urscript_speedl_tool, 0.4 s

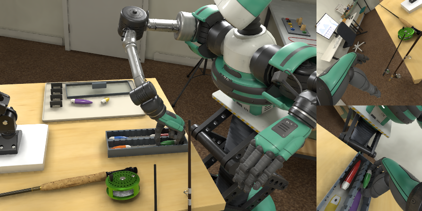R 96 661 868, 1 100 -3, 97 0 22, 41, tips 15 8 125, 15 83 126, 6 44 65, -10 41 58, -22 41 52. L 258 461 524, 1 100 -1, 88 0 48, 96, tips 15 12 123, 21 -106 124, 4 -106 125, -13 -107 122, -28 -104 102. Base. Camera 1428, 4 52 86, 100 -9 0

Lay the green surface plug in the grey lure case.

speedl(in_tool([0.000, -0.001, 0.016, 0.00, 0.00, 0.00]), a=5) # right
rq_move(188) # right
set_thumb([0.000, 0.000, 0.000]) # right
set_index([0.000, 0.000, 0.000]) # right
set_middle([0.000, 0.000, 0.000]) # right
set_ring([0.000, 0.000, 0.000]) # right
set_little([0.000, 0.000, 0.000]) # right
speedl(in_tool([0.000, 0.000, 0.000, 0.00, 0.00, 0.00]), a=5) # left
rq_move(0) # left
set_thumb([0.000, 0.000, 0.000]) # left
set_index([0.000, 0.000, 0.000]) # left
set_middle([0.000, 0.000, 0.000]) # left
set_ring([0.000, 0.000, 0.000]) # left
set_little([0.000, 0.000, 0.000]) # left
set_base([0.000, 0.000, 0.000])
